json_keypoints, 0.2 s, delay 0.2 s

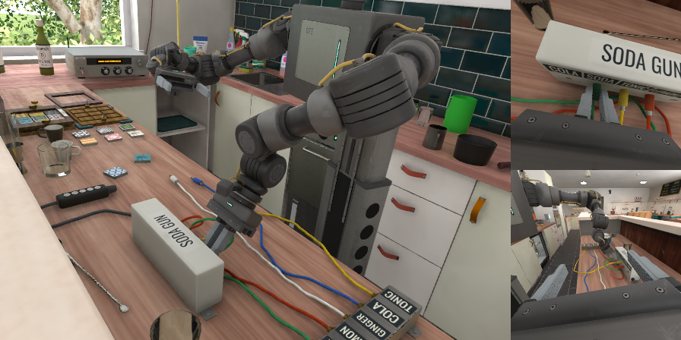R 472 -125 276, -12 99 -7, 97 13 20, 110. L 557 302 51, 59 14 -79, 23 -97 0, 14. Camera 775 854 526, -44 -79 -43, -89 44 9
{"right": {"points": [486.0, -244.0, 284.0, 408.9, -133.5, 262.4, 535.1, -116.8, 289.0]}, "left": {"points": [486.5, 284.8, 146.5, 561.2, 285.5, 51.0, 553.2, 318.6, 51.1]}}

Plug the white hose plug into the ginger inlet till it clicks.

{"right": {"points": [485.4, -244.1, 284.5, 408.2, -133.6, 262.8, 534.3, -116.8, 289.4]}, "left": {"points": [483.0, 285.6, 149.1, 559.3, 277.7, 53.7, 548.7, 325.5, 53.8]}}
